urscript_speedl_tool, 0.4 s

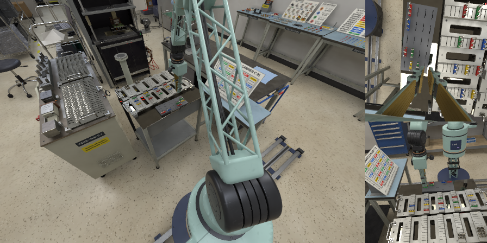R -35 696 915, -1 100 2, -58 -2 81, 13. Camera 795, 0 77 64, 100 0 0

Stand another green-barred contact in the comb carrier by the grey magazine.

speedl(in_tool([-0.008, -0.070, 0.068, 0.00, 0.00, 0.03]), a=5)
rq_move(237)
